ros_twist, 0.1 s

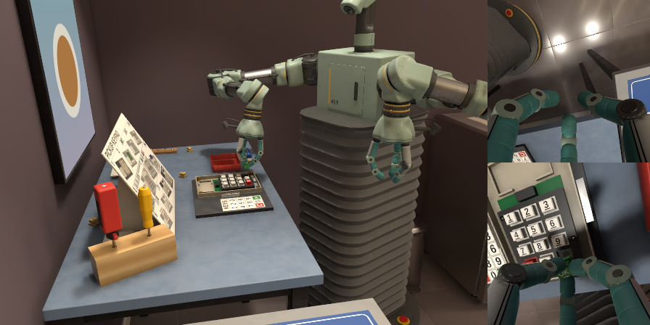R 409 -154 939, 23 4 -97, -93 -30 -23, 9, tips 0 -13 145, 7 5 144, -14 7 146. L 342 384 1048, 0 0 -100, 17 99 0, 25, tips 0 20 147, 18 -10 147, -18 -10 147. Base. Camera 1148 978 1446, -51 -79 -35, -83 55 -4

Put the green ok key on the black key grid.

right_twist: {linear: {x: 0.007, y: 0.006, z: -0.069}, angular: {x: 0.03, y: -0.01, z: -0.22}}
right_gripper: {position: 0.000}
right_thumb: {thumb_x: 0.000, thumb_y: 0.000, thumb_z: 0.000}
right_index: {index_x: 0.000, index_y: 0.000, index_z: 0.000}
right_middle: {middle_x: 0.000, middle_y: 0.000, middle_z: 0.000}
left_twist: {linear: {x: 0.000, y: 0.003, z: -0.001}, angular: {x: 0.00, y: 0.00, z: 0.00}}
left_gripper: {position: 0.025}
left_thumb: {thumb_x: 0.000, thumb_y: 0.000, thumb_z: 0.000}
left_index: {index_x: 0.000, index_y: 0.000, index_z: 0.000}
left_middle: {middle_x: 0.000, middle_y: 0.000, middle_z: 0.000}
cmd_vel: {linear: {x: 0.000, y: 0.000}, angular: {z: 0.00}}
